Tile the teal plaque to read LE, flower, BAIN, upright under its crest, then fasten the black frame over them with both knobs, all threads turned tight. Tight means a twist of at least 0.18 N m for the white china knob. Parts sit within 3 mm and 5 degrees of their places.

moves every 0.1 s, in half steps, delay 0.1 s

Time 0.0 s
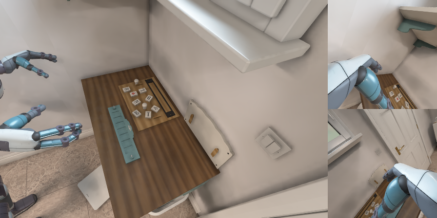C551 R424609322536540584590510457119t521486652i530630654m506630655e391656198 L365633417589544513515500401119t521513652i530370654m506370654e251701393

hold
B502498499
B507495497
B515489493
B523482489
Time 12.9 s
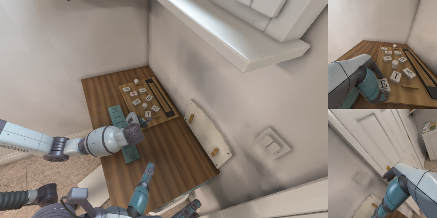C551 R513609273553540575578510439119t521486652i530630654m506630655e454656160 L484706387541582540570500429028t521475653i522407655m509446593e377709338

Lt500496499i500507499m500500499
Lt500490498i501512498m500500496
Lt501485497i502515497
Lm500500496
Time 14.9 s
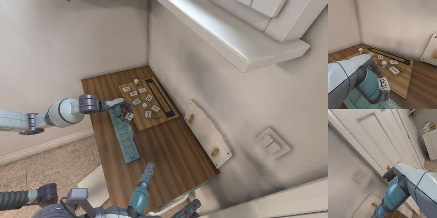C551 R513609273553540575579510439119t521486652i530630654m506630655e453656160 L462696391553583480465500406027t521474653i522410655m509444579e324709375

L461504517497574499500
L458510516497574499500
L454518516495572499500
L455528518495560499500
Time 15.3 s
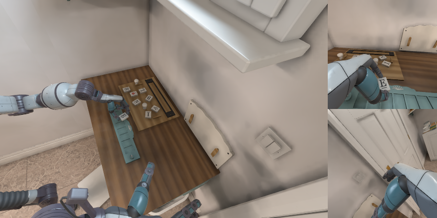C551 R513609273553540575578510439119t521486652i530630654m506630655e453656160 L453697392536583458423500436027t521474653i522410655m509444579e305693397

L460540515496540498500
L471540510497520499500
hold
L497506502
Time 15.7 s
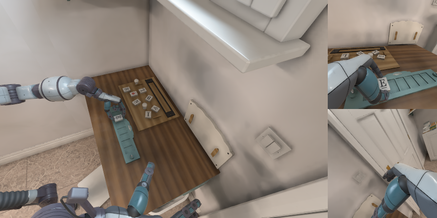C551 R513609273553540575578510439119t521486652i530630654m506630655e453656160 L445704394525582449410500457027t521474653i522410655m509444579e295681406

hold
hold
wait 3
L498500504501502497500
L497502507
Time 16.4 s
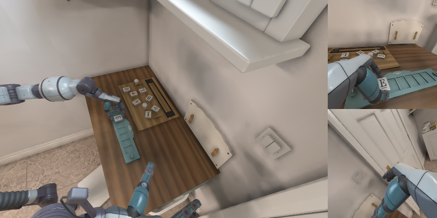C551 R513609273553540575578510439119t521486652i530630654m506630655e454656160 L445704394525582448410500456027t521474653i522410655m509444579e294681406

L496506505501500497500
L499506503
L500508500
L500506500
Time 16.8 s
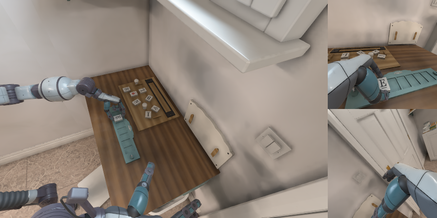C551 R513609273553540575578510439119t521486652i530630654m506630655e454656160 L445705395526582449410502457027t521474653i522410655m509444579e293681406

L499506498
L500504500
hold
L500504500
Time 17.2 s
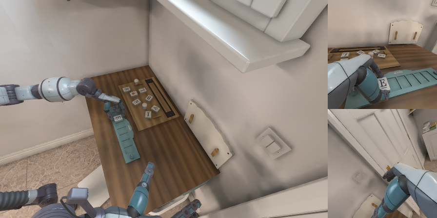C551 R513609273553540575578510439119t521486652i530630654m506630655e454656160 L445706395526582449410502457027t522474653i522410655m509444579e293681406

hold
hold
hold
Lt500493499i501508499
Lt499500500i500501500
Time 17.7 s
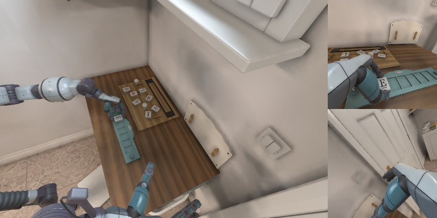C551 R513609273553540575578510439119t521486652i530630654m506630655e454656160 L445706395526582448410501457027t522474653i522410655m509444579e293681406

Lt500501500i500499500
hold
Lt500501500i500499500
hold
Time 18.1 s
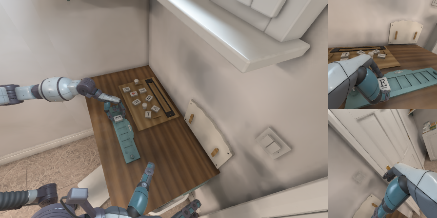C551 R513609273553540575578510439119t521486652i530630654m506630655e454656160 L445706395526582448410501457029t523476653i522408655m509444579e293681406

Lt499505500i499495500m500500501
Lt499506500m500501506
Lt498507500i499494500m500500507
Lm500500507
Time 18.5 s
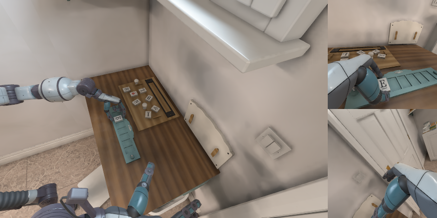C551 R513609273553540575578510439119t521486652i530630654m506630655e454656160 L445706395526582449410502457034t523479653i521405655m509445581e293681405

L503492505t499500500m500500507
L508470514t500498500i500500499m500501506
L520450533497496499500t500499500i501500500
L530446554493490497500
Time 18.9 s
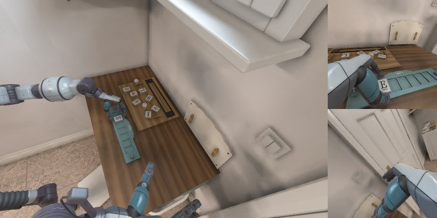C551 R513609273553540575578510439119t521486652i530630654m506630655e454656160 L445704396526582449410502457038t521482653i521401655m509446591e294680406

L539458572491482496500
L545478583490476495500i500501500
L547492586490472495500
L548500588489472493500m500500501
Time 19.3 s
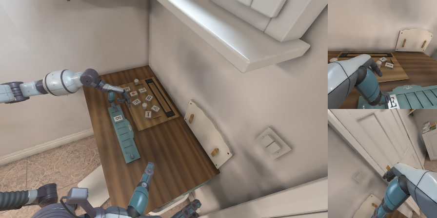C551 R513609273553540575578510439119t521486652i530630654m506630655e454656160 L453695409534578447415501447038t521482653i522401655m509446592e300680409

L546506584490474492500
L544516576491476494500
L535524563495482496500
L526532547498490497500
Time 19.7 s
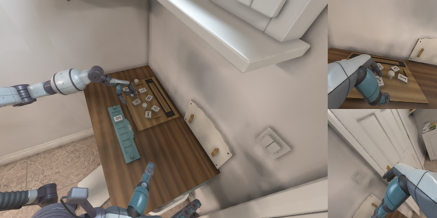C551 R513609273553540575578510439119t521486652i530630654m506630655e454656160 L462696426546572448425500434038t521482653i522402655m509446593e309684407

L517530527
L507518512
hold
hold
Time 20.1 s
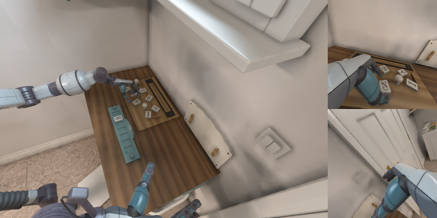C551 R513609273553540575578510439119t521486652i530630654m506630655e454656160 L467701433549571449428500431038t521482653i522402655m509446593e313685406

L500500500500498500500
hold
hold
hold
